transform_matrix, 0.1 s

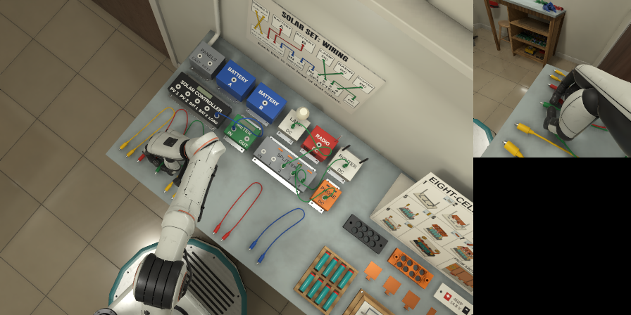R 403 404 13, -36 -7 -93, -18 98 -1, 0, tips 24 52 154, 26 77 156, 9 63 90, -14 59 80, -31 59 73. Base. Camera 441 90 1404, 12 11 -99, 72 -70 1
matrix: -0.916 -0.178 -0.359 0.403 -0.163 0.984 -0.072 0.404 0.366 -0.007 -0.931 0.013; gripper: 0.000; thumb: 0.024 0.052 0.154; index: 0.026 0.077 0.156; middle: 0.009 0.063 0.090; ring: -0.014 0.059 0.080; little: -0.031 0.059 0.073
base: 0.000 0.000 0.000

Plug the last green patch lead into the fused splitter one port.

matrix: -0.939 -0.152 -0.310 0.404 -0.141 0.988 -0.058 0.403 0.315 -0.011 -0.949 0.046; thumb: 0.025 0.057 0.153; index: 0.027 0.073 0.154; middle: 0.009 0.065 0.088; ring: -0.014 0.060 0.079; little: -0.031 0.059 0.072
